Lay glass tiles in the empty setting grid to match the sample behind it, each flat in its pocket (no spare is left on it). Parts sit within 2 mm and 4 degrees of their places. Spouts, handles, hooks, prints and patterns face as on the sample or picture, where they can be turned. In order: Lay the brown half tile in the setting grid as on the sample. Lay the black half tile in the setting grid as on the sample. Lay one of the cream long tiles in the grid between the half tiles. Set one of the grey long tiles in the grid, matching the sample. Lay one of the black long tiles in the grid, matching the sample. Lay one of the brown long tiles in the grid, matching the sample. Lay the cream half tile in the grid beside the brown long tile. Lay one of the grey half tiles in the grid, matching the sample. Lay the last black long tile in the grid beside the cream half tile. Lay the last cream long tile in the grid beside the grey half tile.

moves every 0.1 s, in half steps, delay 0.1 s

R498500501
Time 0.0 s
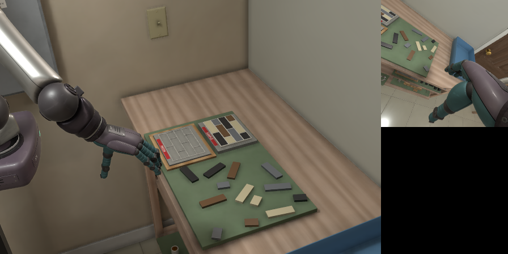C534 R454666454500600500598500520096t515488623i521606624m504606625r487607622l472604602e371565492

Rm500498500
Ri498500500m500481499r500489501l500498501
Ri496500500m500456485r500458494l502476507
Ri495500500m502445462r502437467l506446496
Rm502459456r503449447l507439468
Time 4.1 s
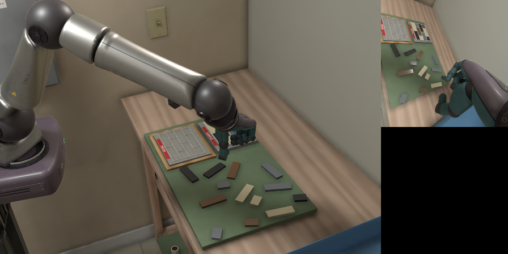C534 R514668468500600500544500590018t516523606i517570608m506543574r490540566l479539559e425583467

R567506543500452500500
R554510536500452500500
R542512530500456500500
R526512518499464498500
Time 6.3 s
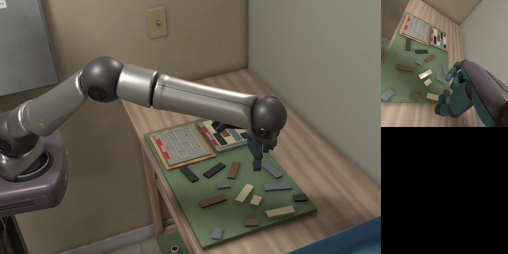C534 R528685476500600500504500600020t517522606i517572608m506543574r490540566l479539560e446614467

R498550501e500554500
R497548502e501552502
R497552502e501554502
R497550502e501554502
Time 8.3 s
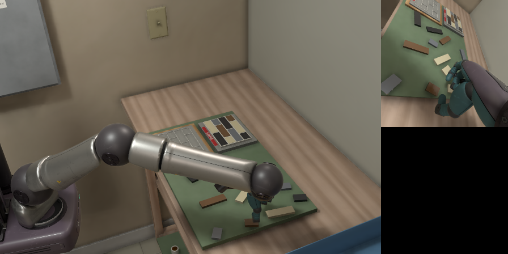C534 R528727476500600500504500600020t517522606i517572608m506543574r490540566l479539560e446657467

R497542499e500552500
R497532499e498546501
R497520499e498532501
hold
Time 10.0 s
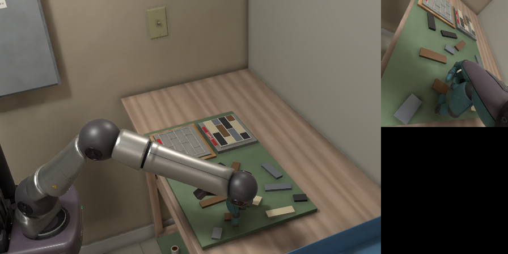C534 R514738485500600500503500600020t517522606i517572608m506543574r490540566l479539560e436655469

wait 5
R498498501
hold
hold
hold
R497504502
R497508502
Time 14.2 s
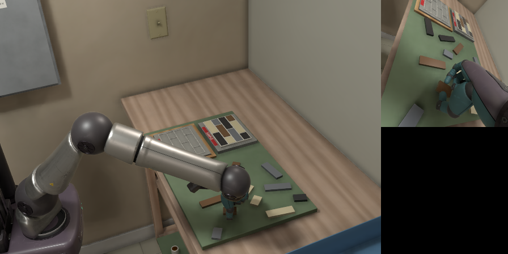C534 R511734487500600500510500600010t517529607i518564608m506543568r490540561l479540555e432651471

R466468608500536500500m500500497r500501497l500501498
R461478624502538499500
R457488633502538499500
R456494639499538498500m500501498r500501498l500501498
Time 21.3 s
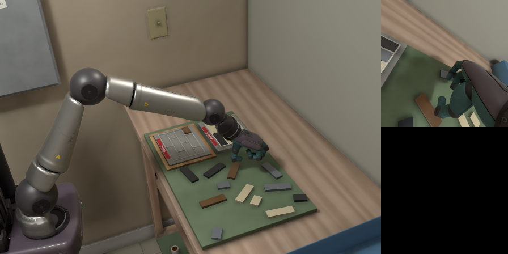C534 R533730534499600499599501513025t516519606i516575607m506543574r490540566l479539560e425645515

R596500389502510499500
R596500389501510497500
R594502393501510497500
R586506400501510497500
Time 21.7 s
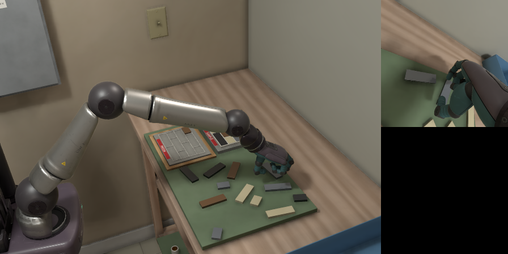C534 R549731517499600500600501507025t516519606i516575607m506543574r490540566l479539560e437653508

R571516417502510499500
R554524436500510500500
R534528458500508500500
R520526475499506498500
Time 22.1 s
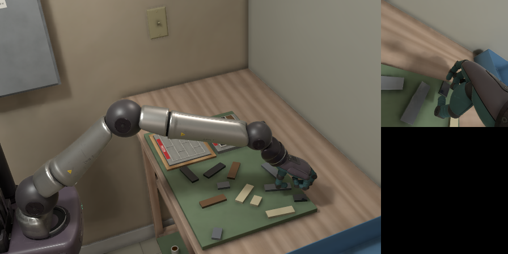C534 R562733502499600500600501501025t516519606i516575607m506543574r490540566l479539560e448665501

R508518486
hold
hold
hold
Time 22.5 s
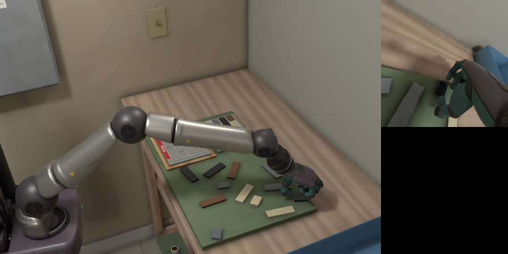C534 R564736499500600500600500499025t516519606i516575607m506543574r490540566l479539560e449667501

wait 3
R498498501
hold
hold
R497504502
R497510504
R497514504
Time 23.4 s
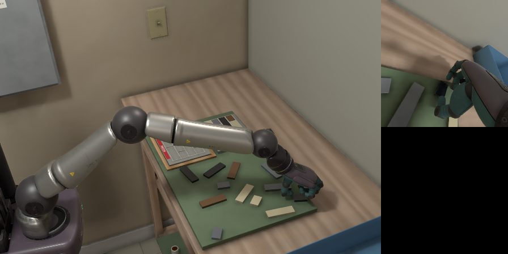C534 R564737500500600500600500499025t516519606i516575607m506543574r490540566l479539560e449667501

R498514501
hold
hold
hold
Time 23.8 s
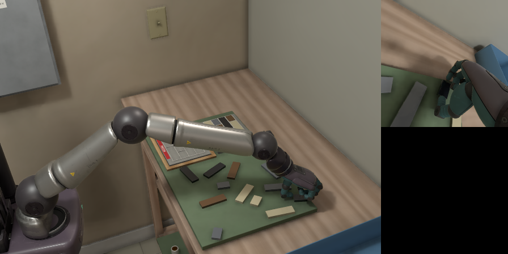C534 R564739500500600500600500499025t516519606i516575607m506543574r490540566l479539560e450667501

hold
Rt500505500i500495500
hold
Ri500495500
Rt501500500i500495500
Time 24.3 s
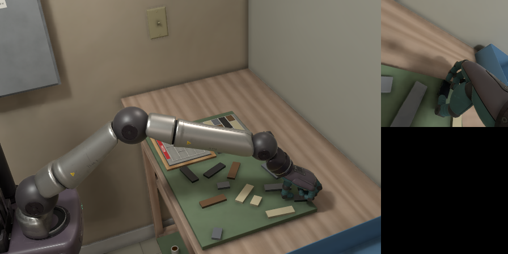C534 R564739500500600500600500499020t516522607i517571608m506543574r490540566l479539560e450667501

Rt500499499i500498499l500500499
Rt500502499i501496498m500500498r500500498l500500498
Rt500505498i501496498m500500497r500500497l500500497
Rm500500497r500500497
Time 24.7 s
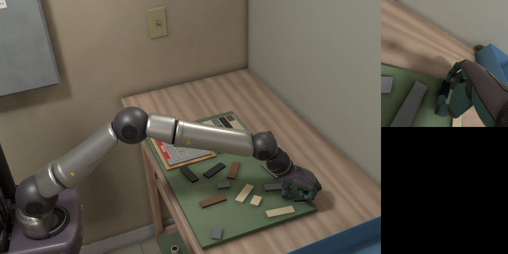C534 R564739500500600500600500499020t517522606i517570607m506543572r490540564l479539558e450667501

R497494499501502502500t500506498i501493498m500500497r500500497l501501497
R497486499m500500497r500500497
R493474504500508500500m500500497l501501498
R483460514499518498500m500500497r500500497l500500498
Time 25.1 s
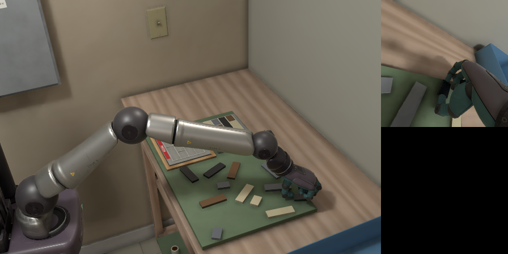C534 R564738500499600500600501498020t517522607i517570608m506543568r490540561l479540555e450667501

R466452530499528498500
R444452547499536498500m500500497r500501497l500500498
R425460562499540498500
R409470575497542499500
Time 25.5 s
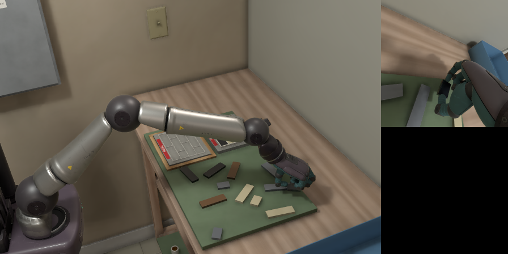C534 R558732505500600500599500483020t517522607i517570608m506543565r490541558l479540553e445662508

R400480583497542499500m500501498r499501499l500501498e414464614
R394490586497542499500
R393494587497542499500
R391496588497544499500m500501499r500501499
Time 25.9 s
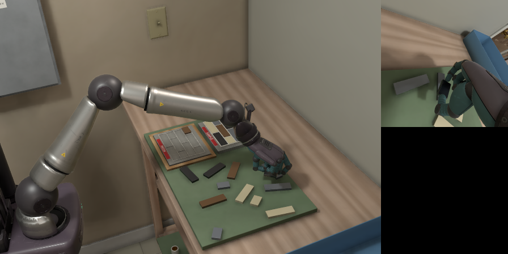C534 R543729519501600499592499461020t517522607i517570608m506544563r490542557l478541551e432655525

R392498590497544499500
R392498590497544499500
R392498590497542502500
R392498590497542502500
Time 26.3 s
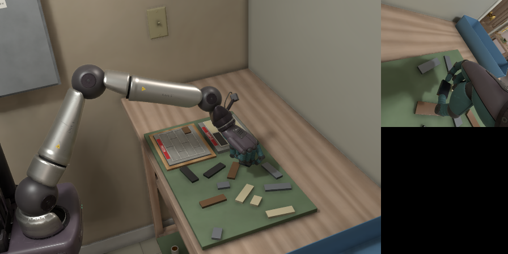C534 R524728535501600497578498438020t517522607i517570608m506545562r490543556l478541551e414654543

R392498590497544502500
R392500590497544502500
R394500589497544502500
R399502586497542502500
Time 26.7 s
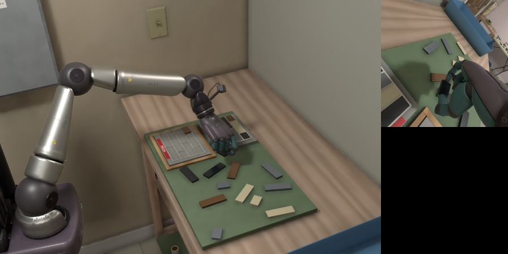C534 R509728547500600496564497423020t517522607i517570608m506545562r490543556l478541551e406656550

R411508575497542502500
R427514561498540501500
R446520543498536501500
R466522526498526501500
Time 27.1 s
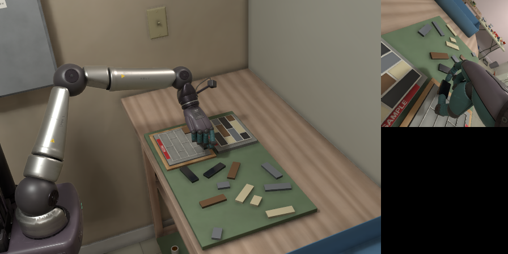C534 R495730560499600495543496410020t517522607i517570608m506545562r490543556l478541551e399661558

R482518512499518503500
hold
hold
hold
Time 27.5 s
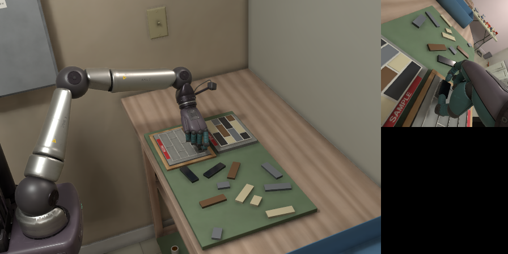C534 R493732562497600494536496407020t517522607i517570608m506545562r490543556l478541551e400664560

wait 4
R500498496
hold
hold
R495500496499502498500
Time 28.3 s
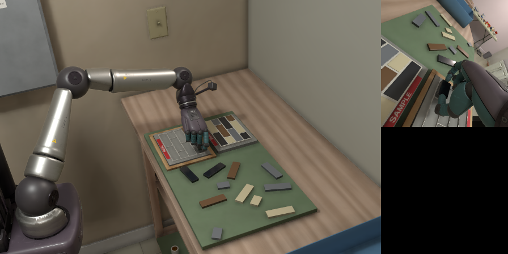C534 R493733562497600494535496407020t517522607i517570608m506545562r490543556l478541551e400664560

R493502495499504498500
R494506497
R495506496
R498508497500502500500
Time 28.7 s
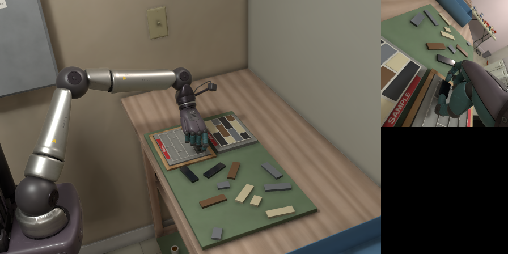C534 R492733561498600494534495406020t517522607i517570608m506545562r490543556l478541551e400664560

R498508497
R499506498
R500504500
R500504500
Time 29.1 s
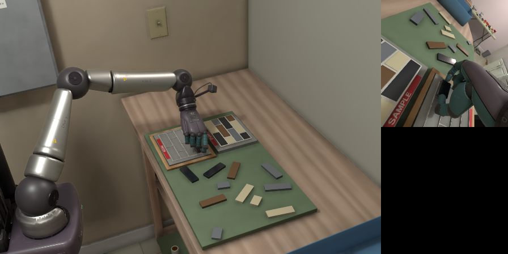C534 R492735561497600494533495406020t517522607i517570608m506545562r490543556l478541551e400665560

R499504498
R499504498
hold
hold
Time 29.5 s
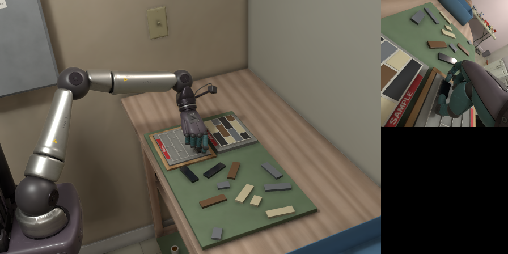C534 R492735562497600494533495406020t517522607i517570608m506545562r490543556l478541551e400665561

hold
R498498497t500504499i501494498
R498496497t500501500i500498500
R498492497t500499500i500501500
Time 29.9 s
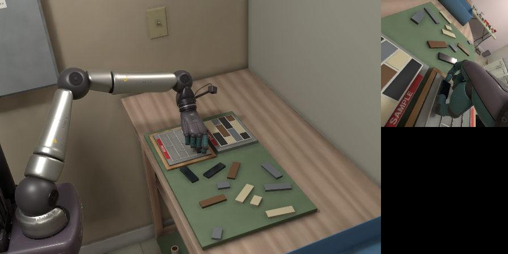C534 R492736562497600494533495406020t517522607i517570608m506545562r490543556l478541551e400665561

R500488496t500497500i500503500
R507482487
R516478475502502499500t500499500i500503500m500499502r500499502l500499501
R533478452502504499500m500499507r500499504l500499503
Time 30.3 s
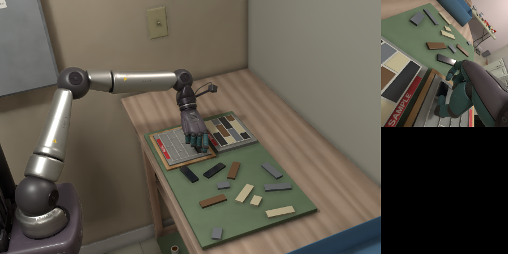C534 R493733560497600494533495406025t517519607i517573608m506545563r490542556l478541551e401664560

R549478432502506499500m500498507l501498506
R562484410502506499500i499500500m500499507r500499506
R574488397m500500505l500500502
R579492390503504498500r500499505l500500502
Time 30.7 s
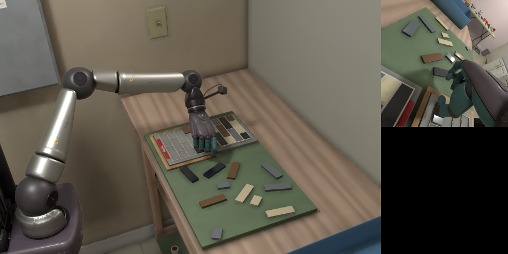C534 R502731548498600495530496405023t517520607i516574608m506543572r490541563l479539556e408663556

R581494386503504498500m500500502r500500502
R581498386503504498500r500500502
R580498385502506499500m500500501l500500502
R581500386e576522460
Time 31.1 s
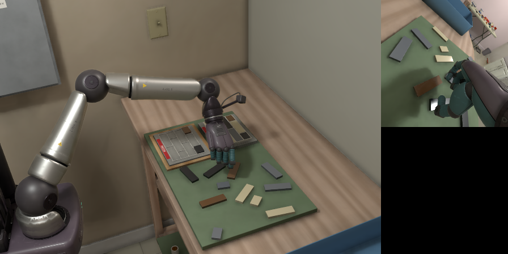C534 R514730532498600497528497404023t517520607i516574608m506543574r490540565l478539558e416664552

R580500385502506499500e579526456
R581500386503504496500l501500501e580528451
R580498385503504496500
R581498386503504496500
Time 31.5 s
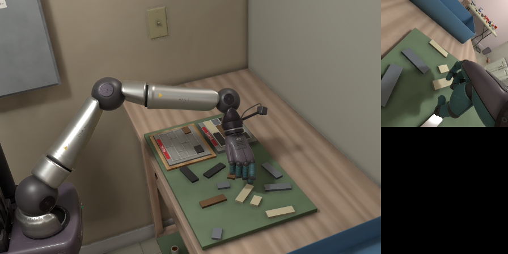C534 R529731512498600498525498403024t517520607i516574608m506543574r490540566l479539560e432668542

R581498386502506499500
R577502391502506499500
R571508397503506498500
R557516413
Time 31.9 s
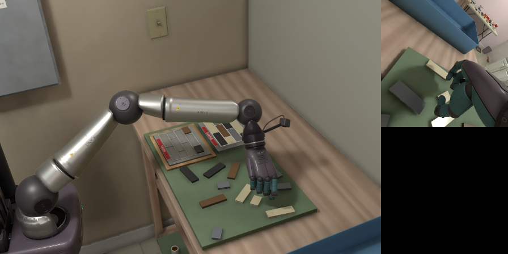C534 R542731495499600499522499402024t517520607i516574608m506543574r490540566l479539560e445675530

R545524432503504496500
R530528456
R518528474
R507518487
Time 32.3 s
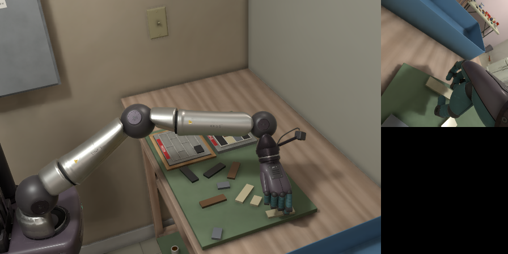C534 R548735487500600500520500402024t517520607i516574608m506543574r490540566l479539560e450679524

hold
hold
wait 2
Rt500502499i500499499
Rt500504499i501496499m500500499r500500499l500500499
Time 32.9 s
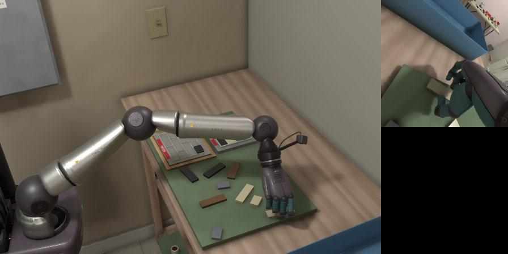C534 R548736486500600500520500402023t517520607i516574608m506543574r490540566l479539560e451680523

Rt500502500i500499500m500500501r500499500l500499500
Rt500503500i500497500m500500499r500500499l500500499
Rt500503500i500497500m500500501r500500501l500500501
Rt500500499i500498500m500500499r500501500l500501500
Rt500501500i500498500m500500501
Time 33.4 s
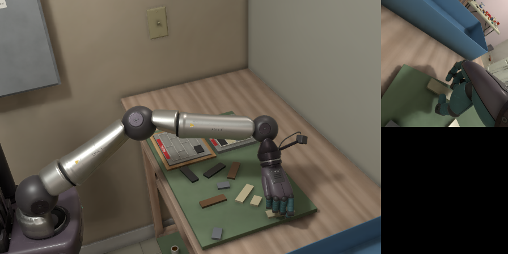C534 R548736486500600500520500402018t517524606i517570607m506543574r490540566l479539559e451680523

Ri500498500m500501500
Ri500499500m500500501
Rt500501500i500498500m500500499
R497502499i500501500m500499500l500499500
R496508500500502500500m499500500
R496514500i500501500m500500501
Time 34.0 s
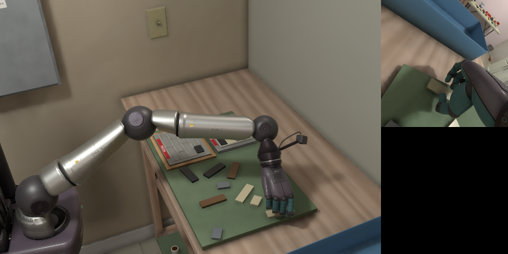C534 R548737486500600500520500402015t517526606i517568607m506543574r490541566l478539559e451680523

R495514498
R496512497
hold
hold
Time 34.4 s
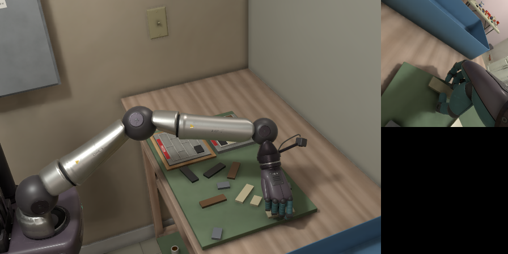C534 R548739486500600500519500402015t517526606i517569607m506543575r490541566l478539559e451681524

R497500499
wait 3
Rt501505500i501495500
hold
hold
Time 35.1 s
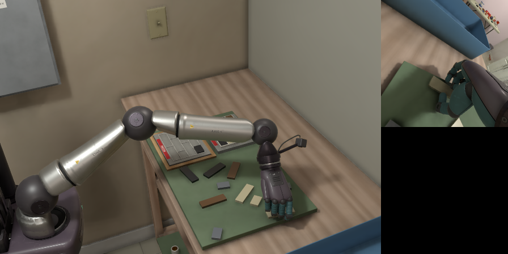C534 R548739486500600500519500402014t517527606i517568608m506543575r490541566l478539559e451681524

Rt500498500i499500500
Rt500500499i500498499m500500499
Rt500503498i500495498m500500497r500500497l501501498
Rt500506498i501493498l501501497
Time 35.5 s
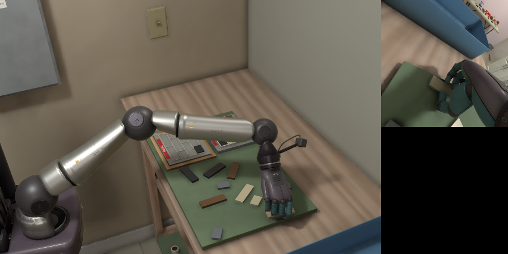C534 R548739486500600500519500402011t517528606i518565608m506543574r490541566l478539559e451681524

R497490499i501494498m500500497r500500497
R496480500500496500500t501506498i501493498m500500497r500500497l501500498
R491466509500484500500i501493497m500500497r500500497l501500498
R484456520500472500500m500500497l500500498
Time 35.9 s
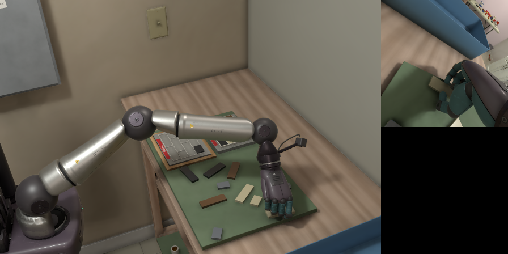C534 R548738486500600500520500402010t517528607i518564608m506543570r490541562l479540556e451680524

R469454543500460500500m500500497r500500497l500500498
R455456564500454500500
R441468583500452500500m500500497r500501497l500501498
R432478595500450500500
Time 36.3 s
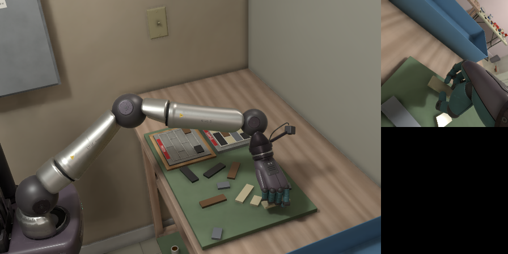C534 R543731493500600500541500409010t518528607i518564608m506543567r490541559l479540554e439667531

R426488603500450500500e400430546
R424494606500448500500m500501498r499501499l500501499
R424498606500450500500
R424498606501450502500
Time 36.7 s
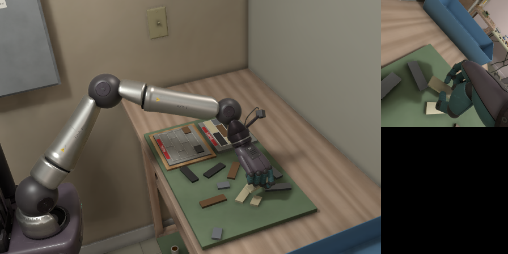C534 R532729510500600500565500424011t518528607i518564608m506544564r490542557l478541552e423656537

R424498606501450502500m500501499r500501499l500501499
R424498606501448502500
R424498606500448500500
R424498606502448499500
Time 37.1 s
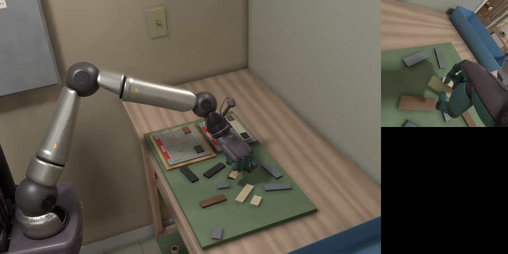C534 R521729525500600500581500442011t518528607i518564608m506545563r490543556l478542551e413649538

R424498606502450499500
R424498606503450501500
R426498605501450502500
R426498605500448500500
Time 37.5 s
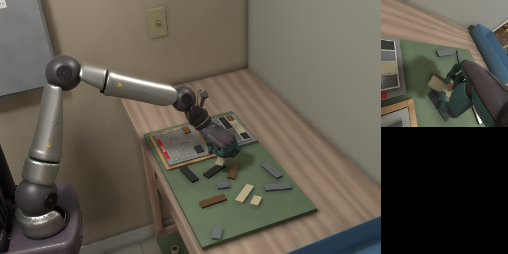C534 R510729543500600500594500467011t518528607i518564608m506545563r490543556l478542551e402643535

R426498605500448500500
R425498603502448499500
R427500600502450499500
R432504592500450500500
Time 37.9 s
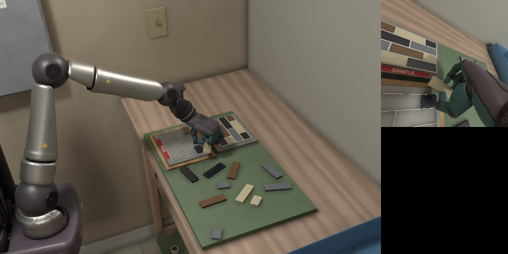C534 R498729560500600500600500495011t518528607i518564608m506545563r490543556l478542551e395639531

R443510579500452500500
R456516561501454502500
R471518539503462501500
R482516521503472501500
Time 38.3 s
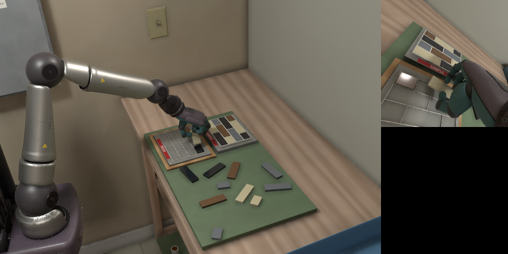C534 R488731575500600500597500525011t518528607i518564608m506545563r490543556l478542551e394637527

R490512508
hold
hold
Rt499507496
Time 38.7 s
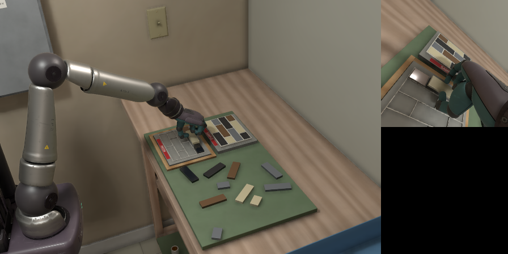C534 R487733577499600500594500533011t518528607i518564608m506545563r490543556l478542551e396636525

R499498498
hold
R499498498499500498500
R498502497499498498500
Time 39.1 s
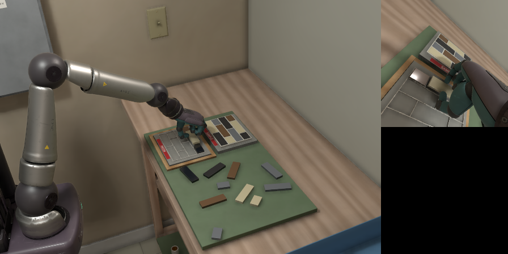C534 R487733577499600501594500533011t517529607i518564608m506545563r490543556l478542551e396636525

R498508497498498497500
R498510497
R499510498499498498500
R499506498
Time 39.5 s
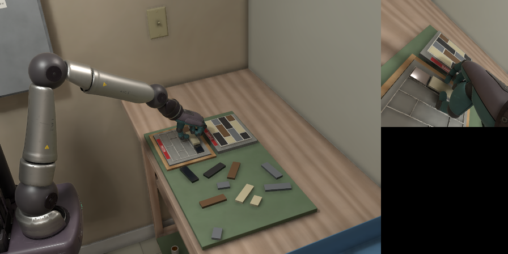C534 R487734577501600500594499534011t517529607i517564608m506545563r490543556l478542551e396637526

R497504499
R497504499
R499504498
R499504498
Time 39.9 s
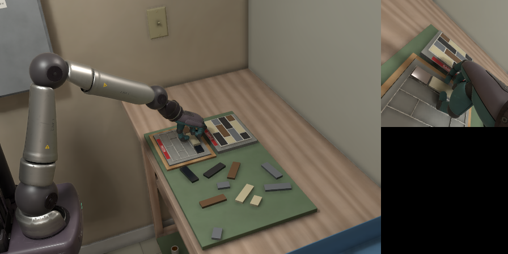C534 R487735577501600500594499535011t517529607i517564608m506545563r490543556l478542551e396637526

hold
hold
R498498497
R497494495
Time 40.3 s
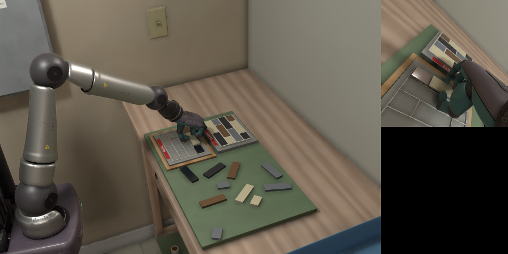C534 R487735577501600500594499535011t517529607i518564608m506545563r490543556l478542551e396637527

hold
R497496495
R498500497
R498504497
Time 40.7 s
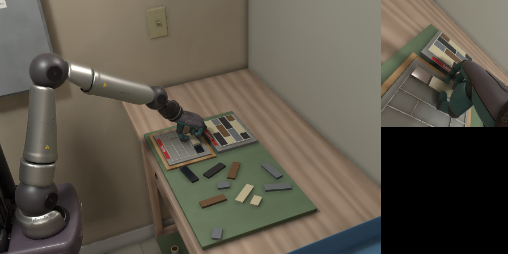C534 R487735577501600500594499535011t517529606i517565608m506545563r490543556l478542551e396637526

R497504499
hold
Rt501506498
hold
